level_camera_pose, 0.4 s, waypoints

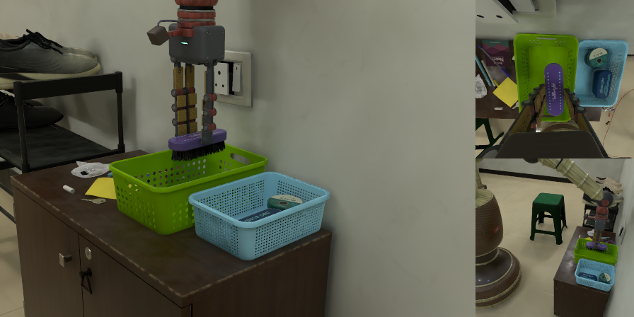R -65 256 948, 1 100 -1, 73 -1 -68, 40. Camera 413, 1 31 95, 100 -3 0
R484564487501600499573499432040

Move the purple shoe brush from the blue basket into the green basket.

R479567492500600500573500432035
